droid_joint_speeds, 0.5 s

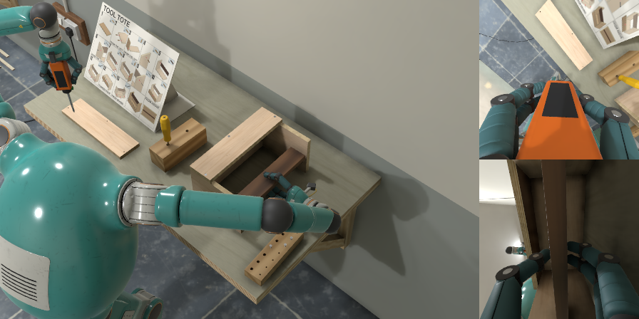R joints 64 91 -94 71 28 92 -138, 431 -401 76, 25 97 2, 1 2 -100, 21, tips 0 -20 145, 12 19 147, -12 18 147. L joints 149 89 -80 122 -45 105 11, 315 220 337, -1 -1 -100, 50 -87 0, 35, tips 0 26 144, 12 -26 146, -12 -26 146. Torso joints 417. Base. Camera -685 -941 1605, 57 32 -76, 46 -88 -3

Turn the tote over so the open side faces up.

[0.00, 0.00, 0.00, 0.00, 0.00, 0.00, 0.00, 1.00, 0.000, 0.073, -0.043, 0.000, -0.061, -0.030, 0.000, -0.057, -0.030, 0.00, 0.00, 0.00, 0.00, 0.00, 0.00, 0.00, 0.84, 0.000, 0.000, 0.000, 0.000, 0.000, 0.000, 0.000, 0.000, 0.000, 0.000, 0.000, 0.000, 0.000]
